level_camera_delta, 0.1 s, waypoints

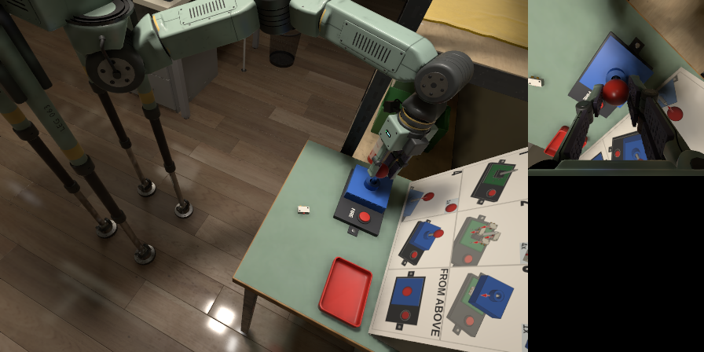R 320 506 409, 0 100 -1, 98 0 21, 33. Base. Camera 617, 7 80 59, 100 -8 0

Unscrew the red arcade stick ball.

R501498501500504500510 B500500500
